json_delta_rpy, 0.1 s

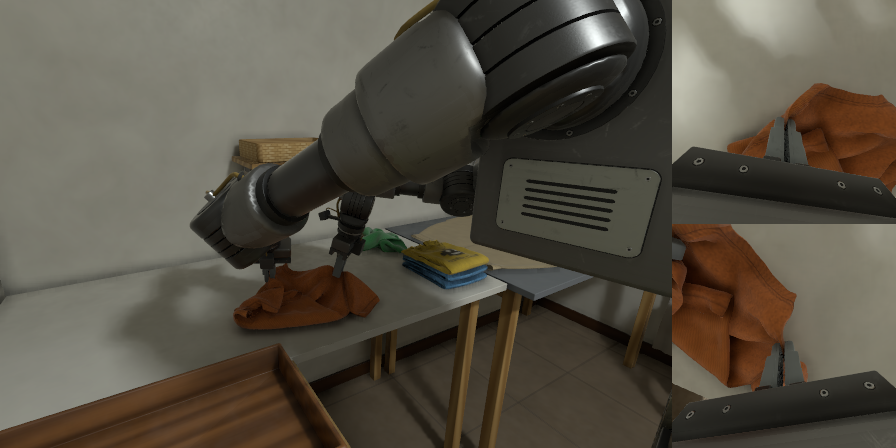R 595 -40 838, 28 6 -96, 45 -89 7, 5. L 685 118 839, 36 -21 -91, -57 -82 -3, 3. Base. Camera -48 532 1234, 72 -63 -29, -66 -75 0

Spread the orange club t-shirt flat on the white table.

{"right": {"position": {"x": -1.7, "y": -2.3, "z": 7.9}, "rotation": {"roll": -1.3, "pitch": -1.1, "yaw": 1.8}, "grip": 0.06}, "left": {"position": {"x": -2.0, "y": -0.1, "z": 5.5}, "rotation": {"roll": 1.1, "pitch": -1.0, "yaw": -2.3}, "grip": 0.00}}
